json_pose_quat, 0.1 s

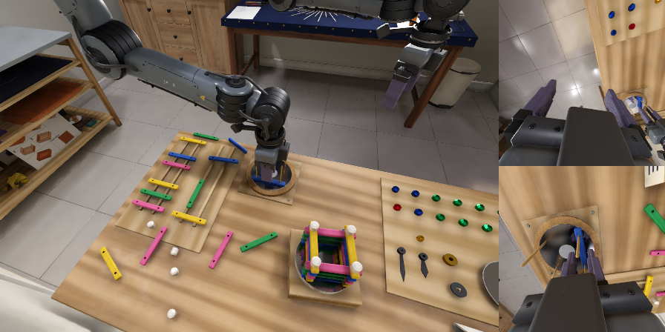R 449 -49 63, 0 0 -100, 46 -89 0, 23. L 594 270 220, 0 0 -100, 0 -100 0, 94. Base. Camera 705 -351 556, -48 44 -76, 70 71 -3
{"right": {"position": [0.449, -0.049, 0.063], "rotation": [0.002, -0.972, -0.236, -0.002], "gripper": 0.023}, "left": {"position": [0.594, 0.270, 0.220], "rotation": [0.000, 1.000, 0.000, 0.000], "gripper": 0.094}, "base": [0.000, 0.000, 0.000]}

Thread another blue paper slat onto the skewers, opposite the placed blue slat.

{"right": {"position": [0.445, -0.050, 0.108], "rotation": [0.001, -0.972, -0.236, 0.000]}}
